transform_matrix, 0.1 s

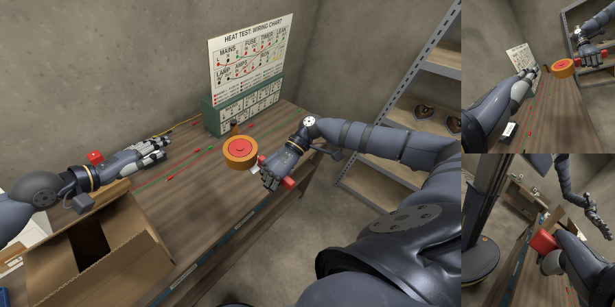R 352 -299 251, -8 31 -95, -23 92 32, 0, tips 17 58 103, 20 35 75, 5 33 75, -7 25 71, -18 27 73. L 491 -9 345, -2 -49 -87, -53 74 -41, 30, tips 55 -104 75, 27 -143 97, 4 -153 102, -18 -145 97, -40 -123 85. Base. Head -28 48. Camera 121 -38 782, 59 -32 -74, -47 -88 0
right matrix: -0.969 -0.232 -0.080 0.352 -0.246 0.918 0.311 -0.299 0.001 0.321 -0.947 0.251; gripper: 0.000; thumb: 0.017 0.058 0.103; index: 0.020 0.035 0.075; middle: 0.005 0.033 0.075; ring: -0.007 0.025 0.071; little: -0.018 0.027 0.073
left matrix: -0.846 -0.533 -0.022 0.491 -0.455 0.742 -0.492 -0.009 0.279 -0.406 -0.870 0.345; gripper: 0.030; thumb: 0.055 -0.104 0.075; index: 0.027 -0.143 0.097; middle: 0.004 -0.153 0.102; ring: -0.018 -0.145 0.097; little: -0.040 -0.123 0.085
base: 0.000 0.000 0.000
head: -0.489 0.834

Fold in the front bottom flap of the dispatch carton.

right matrix: -0.969 -0.236 -0.067 0.352 -0.245 0.916 0.317 -0.298 -0.013 0.323 -0.946 0.303; thumb: 0.022 0.080 0.083; index: 0.020 0.035 0.070; middle: 0.005 0.033 0.073; ring: -0.008 0.025 0.068; little: -0.015 0.026 0.064
left matrix: -0.846 -0.533 -0.022 0.491 -0.455 0.742 -0.492 -0.008 0.279 -0.406 -0.870 0.345; gripper: 0.029; ring: -0.018 -0.145 0.098
